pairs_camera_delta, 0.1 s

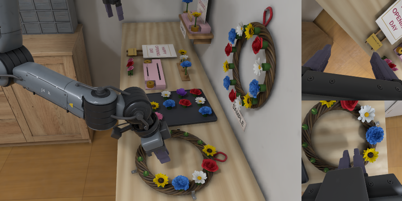R 38 158 699, 36 70 61, 12 62 -78, 13. L -190 -456 1320, 15 78 61, 64 39 -66, 94. Base. Camera 644, 0 -78 -62

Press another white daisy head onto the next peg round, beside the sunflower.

R: position x=+3 y=-33 z=+39 rotation rx=+0.0 ry=-0.4 rz=-0.4 grip=+39 | L: position x=+0 y=+0 z=+0 | base forward=+0 left=+0 turn_left=+0.0
